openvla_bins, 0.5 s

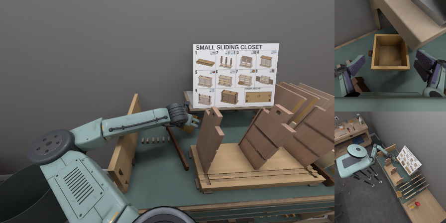R 112 55 641, 32 18 93, 89 27 -37, 116. Base. Camera 509, 0 -80 -60

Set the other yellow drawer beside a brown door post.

128 128 128 128 127 129 152 128 128 128
